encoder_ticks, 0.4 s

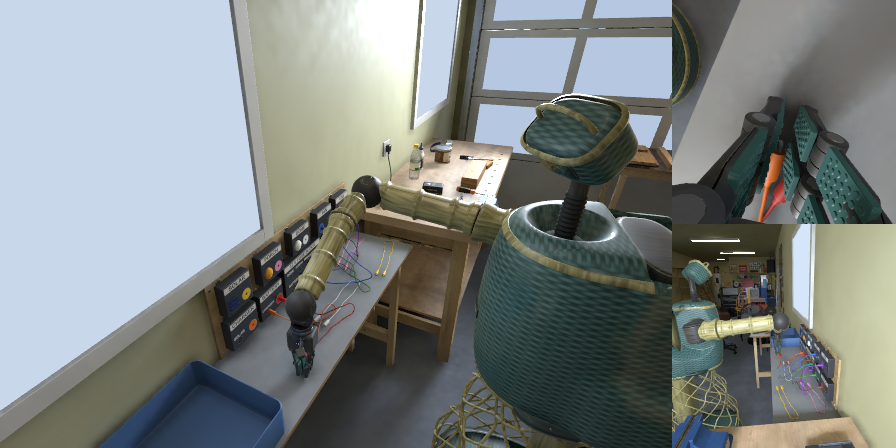R joints 97 15 68 100 -86 -66 -8, 667 129 19, 0 5 -100, 100 2 0, 12. Torso joints 624. Base. Camera 325 843 942, 27 -84 -48, -96 -29 -2
3150,2221,2823,3191,1067,1295,1958,12,624,0,0,2048

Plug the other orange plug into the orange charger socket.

3154,2222,2824,3192,1071,1294,1957,0,624,0,0,2048
